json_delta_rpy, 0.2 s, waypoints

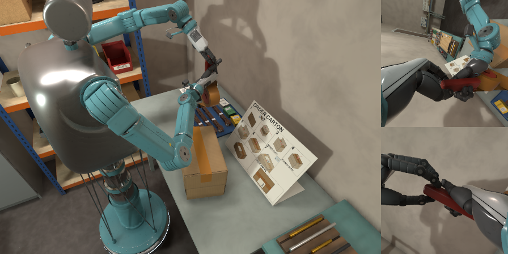R 546 -55 1263, 47 76 45, 84 -54 5, 0, tips 65 96 78, 22 41 76, 4 41 68. L 515 -103 1301, 54 -9 -84, 20 98 3, 20, tips 15 -29 125, 21 -64 126, 4 -64 126. Base. Camera -73 -821 1795, 40 60 -70, 82 -57 -2

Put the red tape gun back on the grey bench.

{"right": {"position": {"x": 0.0, "y": 0.0, "z": 0.9}, "rotation": {"roll": -0.4, "pitch": 0.2, "yaw": 0.0}, "thumb": {"thumb_x": -0.1, "thumb_y": -0.6, "thumb_z": 0.8}, "index": {"index_x": 0.9, "index_y": 0.7, "index_z": -6.5}, "middle": {"middle_x": 0.3, "middle_y": 2.0, "middle_z": -6.1}}, "left": {"position": {"x": -0.1, "y": 0.4, "z": 0.1}, "grip": 0.02, "thumb": {"thumb_x": 2.0, "thumb_y": -21.1, "thumb_z": -7.3}, "index": {"index_x": -0.5, "index_y": 14.8, "index_z": -4.9}, "middle": {"middle_x": 0.0, "middle_y": 8.0, "middle_z": -2.8}}}
